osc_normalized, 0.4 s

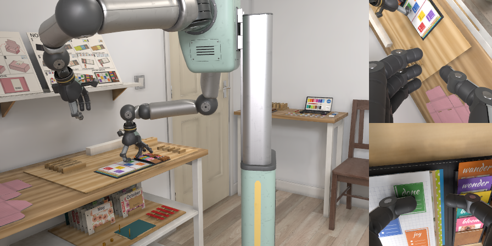R 476 -262 822, 1 -13 -99, -43 -90 11, 33, tips 0 -26 128, 23 101 131, 0 25 131, -23 102 129. L 490 154 1120, 7 -61 -79, -23 76 -60, 22, tips 0 21 145, 23 -19 146, 0 -19 146, -23 -19 147. Base. Camera -152 1266 1300, 23 -95 -19, -97 -23 -3

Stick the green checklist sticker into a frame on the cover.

[0.005, 0.008, 0.122, -0.004, -0.032, 0.000, 0.33, 0.000, -0.043, 0.003, 0.000, 0.000, 0.000, 0.000, 0.031, 0.001, 0.000, 0.000, 0.000, 0.002, -0.001, -0.001, 0.000, 0.000, 0.000, 0.64, 0.000, 0.000, 0.000, 0.000, 0.000, 0.000, 0.000, 0.000, 0.000, 0.000, 0.000, 0.000, 0.000, 0.000, 0.000]
